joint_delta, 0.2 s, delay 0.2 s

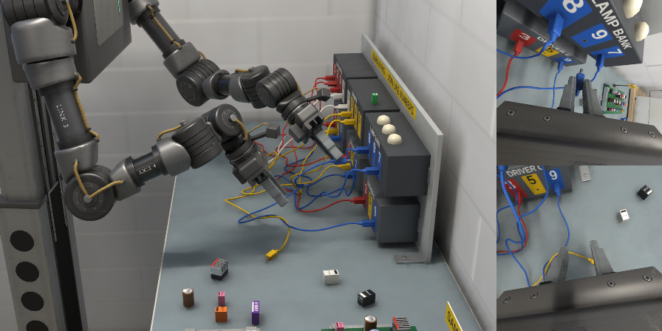R joints 10 12 -10 113 -46 -81 52, 538 -211 135, 61 2 -79, 13 -99 7, 37. L joints 35 -7 -42 77 -11 -55 80, 655 -111 190, 66 -42 -62, 10 -77 63, 13. Torso joints 930. Base. Camera 614 -1563 813, -10 91 -41, 99 10 -2

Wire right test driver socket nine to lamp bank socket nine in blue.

R499500501502500498500500 L505498496494499503504487 B500500500
